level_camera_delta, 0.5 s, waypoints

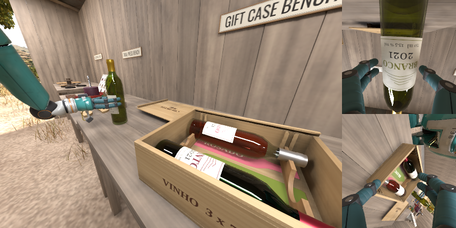R 374 34 124, -67 75 1, -71 -63 -33, 79, tips 0 -48 145, 12 48 146, -12 47 147. L -276 129 543, 76 0 65, -65 0 76, 88, tips 0 53 146, 12 -52 147, -12 -52 147. Base. Head 44 21. Camera 252, 0 35 94, 100 0 0

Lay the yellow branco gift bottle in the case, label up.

Rt500500500i500500500m500500500 L500500500500500500485t500493500i500509500m500509500 B500500500
